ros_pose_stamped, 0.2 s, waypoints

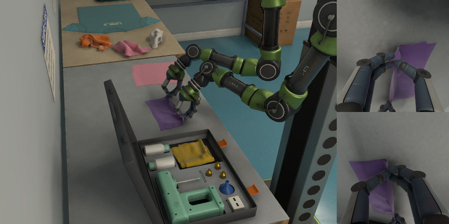R 437 -362 29, 18 1 -98, -98 -9 -18, 0, tips 0 -13 142, 12 -1 142, -12 -4 144. L 424 -162 30, 18 1 -98, 98 9 18, 0, tips 0 7 142, 12 -5 143, -12 -4 146. Base. Camera 757 1035 884, -18 -81 -56, -98 21 0
right_pose: {position: {x: 0.4370, y: -0.3618, z: 0.0294}, orientation: {x: -0.736, y: 0.671, z: -0.064, w: 0.064}}
right_gripper: {position: 0.0000}
right_thumb: {thumb_x: 0.0000, thumb_y: -0.0129, thumb_z: 0.1417}
right_index: {index_x: 0.0115, index_y: -0.0014, index_z: 0.1416}
right_middle: {middle_x: -0.0115, middle_y: -0.0042, middle_z: 0.1438}
left_pose: {position: {x: 0.4240, y: -0.1621, z: 0.0298}, orientation: {x: 0.671, y: 0.736, z: 0.063, w: 0.064}}
left_gripper: {position: 0.0000}
left_thumb: {thumb_x: 0.0000, thumb_y: 0.0074, thumb_z: 0.1418}
left_index: {index_x: 0.0115, index_y: -0.0049, index_z: 0.1430}
left_middle: {middle_x: -0.0115, middle_y: -0.0040, middle_z: 0.1457}
base: {forward: 0.0000, left: 0.0000, turn_left: 0.000}

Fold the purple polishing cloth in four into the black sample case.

right_pose: {position: {x: 0.4304, y: -0.3625, z: 0.0251}, orientation: {x: -0.736, y: 0.671, z: -0.067, w: 0.066}}
right_thumb: {thumb_x: 0.0000, thumb_y: 0.0028, thumb_z: 0.1343}
right_index: {index_x: 0.0115, index_y: -0.0090, index_z: 0.1373}
right_middle: {middle_x: -0.0115, middle_y: -0.0190, middle_z: 0.1353}
left_pose: {position: {x: 0.4169, y: -0.1625, z: 0.0262}, orientation: {x: 0.671, y: 0.736, z: 0.067, w: 0.067}}
left_thumb: {thumb_x: 0.0000, thumb_y: -0.0098, thumb_z: 0.1325}
left_index: {index_x: 0.0115, index_y: 0.0046, index_z: 0.1388}
left_middle: {middle_x: -0.0115, middle_y: 0.0146, middle_z: 0.1363}
base: {forward: 0.0000, left: 0.0001, turn_left: 0.000}
